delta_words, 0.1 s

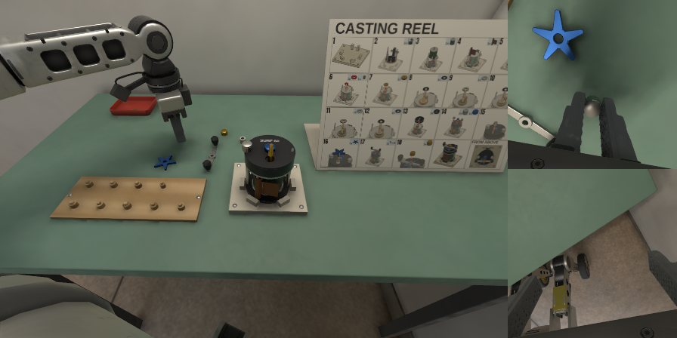R 465 129 121, 0 100 0, 93 0 -37, 110. L -183 315 432, 0 100 0, -42 0 91, 17. Base. Head 22 45. Camera 1204, 0 71 70, 100 0 0

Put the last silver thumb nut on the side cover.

R right 0 L right 20 up 39 near 11 ccw 16 close 17 B500500500
